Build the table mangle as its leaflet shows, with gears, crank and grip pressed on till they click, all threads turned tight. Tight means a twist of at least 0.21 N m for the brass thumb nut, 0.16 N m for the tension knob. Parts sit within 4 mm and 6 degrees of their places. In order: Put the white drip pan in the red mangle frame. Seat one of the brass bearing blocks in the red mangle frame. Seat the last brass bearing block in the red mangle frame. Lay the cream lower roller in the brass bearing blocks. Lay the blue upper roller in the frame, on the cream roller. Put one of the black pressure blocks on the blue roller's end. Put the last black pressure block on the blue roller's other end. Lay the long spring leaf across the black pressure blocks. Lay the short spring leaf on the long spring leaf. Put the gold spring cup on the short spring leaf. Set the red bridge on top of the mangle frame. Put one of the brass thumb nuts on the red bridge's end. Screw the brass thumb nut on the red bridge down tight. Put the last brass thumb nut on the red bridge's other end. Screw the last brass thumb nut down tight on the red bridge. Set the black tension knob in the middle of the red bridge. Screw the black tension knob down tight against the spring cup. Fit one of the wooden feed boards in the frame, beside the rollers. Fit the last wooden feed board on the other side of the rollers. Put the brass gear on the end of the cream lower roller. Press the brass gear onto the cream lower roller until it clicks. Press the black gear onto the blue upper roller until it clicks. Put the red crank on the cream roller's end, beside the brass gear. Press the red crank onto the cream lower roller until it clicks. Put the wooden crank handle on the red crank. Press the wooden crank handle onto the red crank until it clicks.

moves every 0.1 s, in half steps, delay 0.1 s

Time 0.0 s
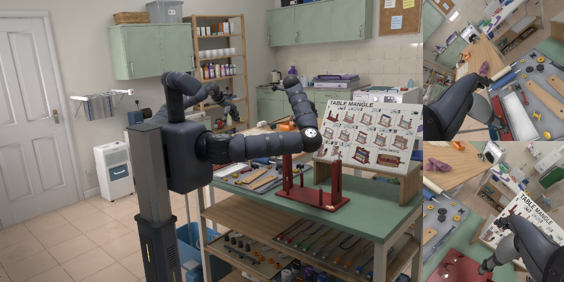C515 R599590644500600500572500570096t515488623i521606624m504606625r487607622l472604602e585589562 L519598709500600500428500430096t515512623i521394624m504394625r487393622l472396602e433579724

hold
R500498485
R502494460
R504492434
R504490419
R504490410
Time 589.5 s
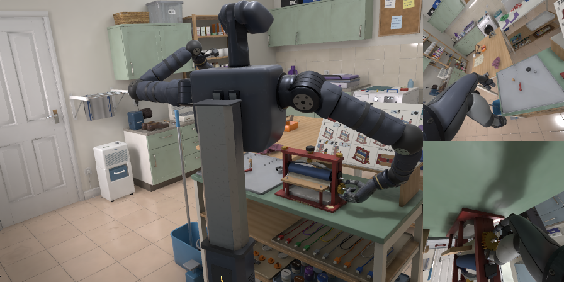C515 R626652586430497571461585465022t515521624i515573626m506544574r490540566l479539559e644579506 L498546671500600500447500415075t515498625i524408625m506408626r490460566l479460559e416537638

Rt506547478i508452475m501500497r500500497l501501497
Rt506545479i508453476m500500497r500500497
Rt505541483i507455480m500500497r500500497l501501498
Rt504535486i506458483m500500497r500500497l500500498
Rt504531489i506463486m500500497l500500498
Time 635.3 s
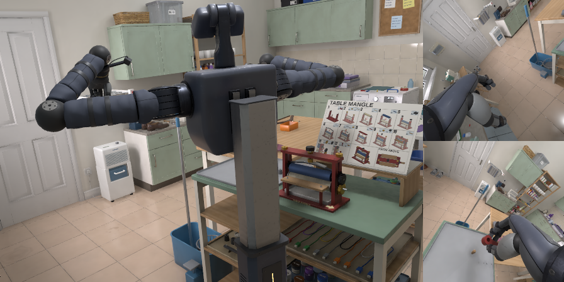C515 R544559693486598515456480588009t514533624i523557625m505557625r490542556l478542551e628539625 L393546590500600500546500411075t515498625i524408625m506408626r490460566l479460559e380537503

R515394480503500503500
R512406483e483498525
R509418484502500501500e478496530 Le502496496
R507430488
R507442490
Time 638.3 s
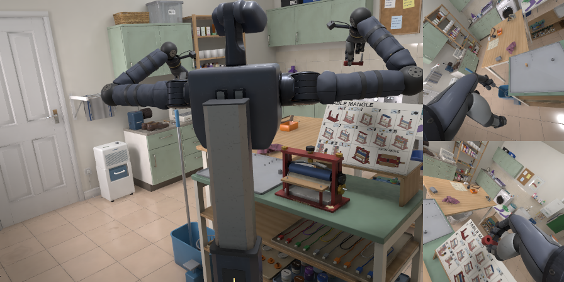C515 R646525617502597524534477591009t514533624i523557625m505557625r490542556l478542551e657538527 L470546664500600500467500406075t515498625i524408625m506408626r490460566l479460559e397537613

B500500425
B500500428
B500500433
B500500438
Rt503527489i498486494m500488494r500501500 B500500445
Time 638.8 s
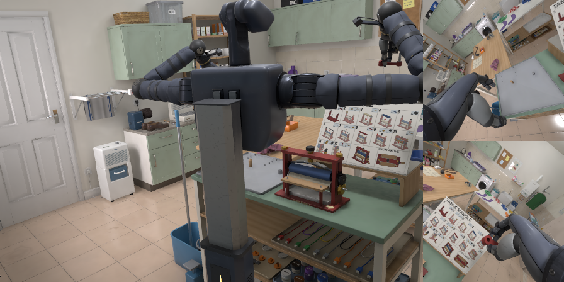C515 R663525578509597523558477578009t514533624i523557625m505557625r490542556l478542551e649538489 L506546672499600500442500418075t515498625i524408625m506408626r490460566l479460559e422537644

L496500500 B500500451
B500500457
R497498503 B500500464
B500500472
B500500480
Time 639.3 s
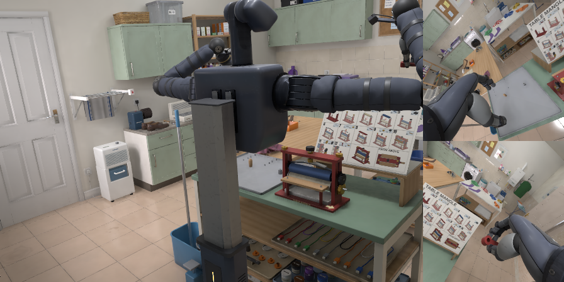C515 R668525552513597521571476567009t514533624i525557625m507557625r490543556l478542551e638538466 L530546672500600500429500430075t515498625i524408625m506408626r490460566l479460559e442537658

R499500502 L497500501 B500500488
R498498504
hold
L497500501
R500500500t505527489
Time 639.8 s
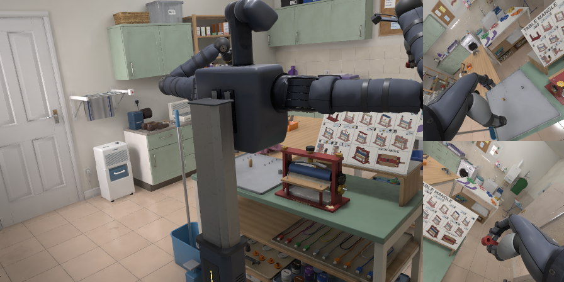C515 R668525546514597520573477564009t514533624i525557625m507557625r490543556l478542551e635538462 L535546671500600500426500433075t515498625i524408625m506408626r490460566l479460559e447537661

hold
hold
hold
hold
R498502504
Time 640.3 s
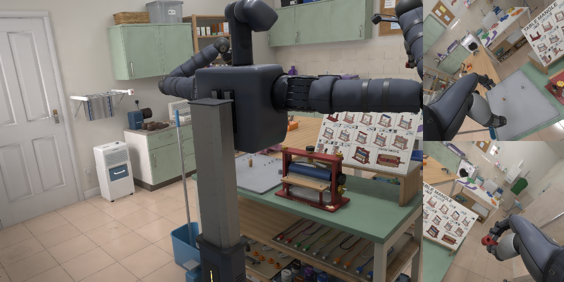C515 R668525546513597520573477564009t514533624i525557625m507557625r490543556l478542551e635538462 L535546671500600500426500433075t515498625i524408625m506408626r490460566l479460559e446537661

R493522521503498503500
R487544540507496509500
R483562556511494516500
R481572564514490519500
R484580563517488522500
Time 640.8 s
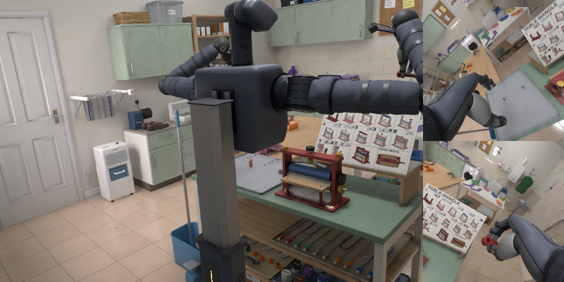C515 R665535556504596526573479565009t514533624i525557625m507557625r490543556l478542551e635540462 L535546671500600500426500433075t515498625i524408625m506408626r490460566l479460559e446537661

R486584559518488525500t506527489i496486494
R488586554517486527500
R490588548517486527500
R491592542516488529500
R491594535516490529500
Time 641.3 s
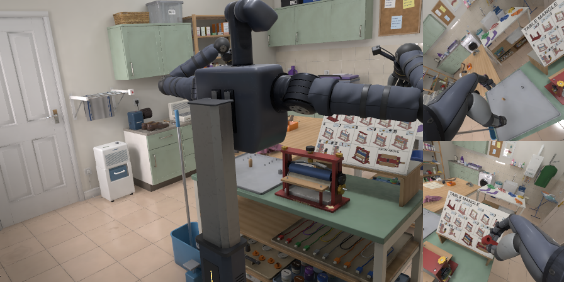C515 R660558571477589539568486572009t515533624i523557625m507557625r490543556l478542551e635545461 L535546671500600500426500433075t515498625i524408625m506408626r490460566l479460559e446537661

R492596529515492530500
R492600523515494530500
R490604518515494530500e498532506
R490606513515496530500
R490606509516498529500
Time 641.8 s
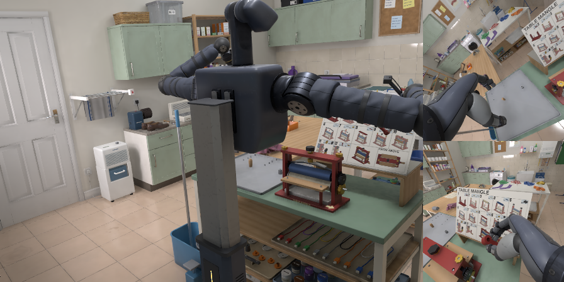C515 R656585578450573547566496575009t515533624i523557625m507557625r490543556l478542551e634554463 L535546671500600500426500433075t515498625i524408625m506408626r490460566l479460559e446537661

R488608503516500529500
R486608498516502529500
R483606495517504527500
R480606491518504525500
R476608490518506525500
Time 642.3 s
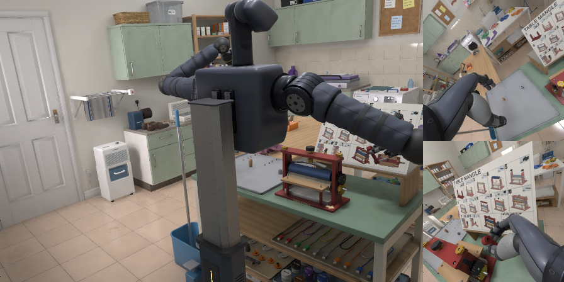C515 R652613579435549558567502574009t515533624i523557625m507557625r490543556l478542551e629571466 L535546671500600500426500433075t515498625i524408625m506408626r490460566l479460559e446537661

R474608489520506524500
R470604489521508522500
R465602491524508521500
R462598492524508521500e419592557
R460586496523508518500e425580563
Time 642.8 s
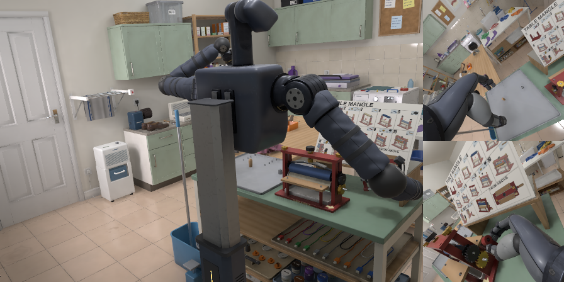C515 R644641576431521569571502570009t515533624i523557625m507557625r490543556l478542551e613597473 L535546671500600500426500433075t515498625i524408625m506408626r490460566l479460559e446537661

R461570500520506515500e444556559
R463550510517504512500e459542554
R464536517515502511500e465532550
R477520514t504527489e479518533
R493504506504500502500
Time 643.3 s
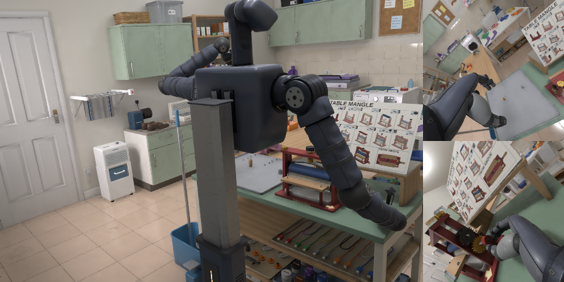C515 R634655578433500574574500567009t515533624i523557625m507557625r490543556l478542551e598612488 L535546671500600500426500433075t515498625i524408625m506408626r490460566l479460559e446537661

hold
hold
hold
hold
R498500499495500502500
